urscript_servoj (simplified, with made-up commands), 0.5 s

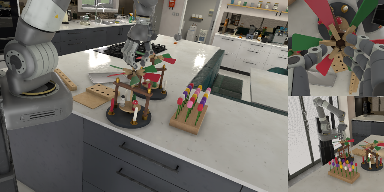R joints 51 21 71 111 -43 75 -172, 511 78 296, 0 0 -100, -100 -2 0, 38, tips 0 -32 176, 30 30 178, 0 29 178, -30 30 178. Torso joints 880. Base. Camera -23 -698 569, 56 71 -43, 82 -56 14
servoj([0.8819, 0.3584, 1.2421, 1.9387, -0.7482, 1.3125, -3.0104])
rq_move(191)
set_thumb([0.000, -0.032, 0.176])
set_index([0.030, 0.030, 0.178])
set_middle([0.000, 0.029, 0.178])
set_ring([-0.030, 0.030, 0.178])
set_torso([0.880])
set_base([0.000, 0.000, 0.0000])

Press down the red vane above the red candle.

servoj([0.8585, 0.3776, 1.2219, 1.9588, -0.7601, 1.2769, -2.9754])
rq_move(190)
set_thumb([0.000, -0.033, 0.175])
set_middle([0.000, 0.030, 0.178])
set_base([0.000, 0.000, 0.0002])
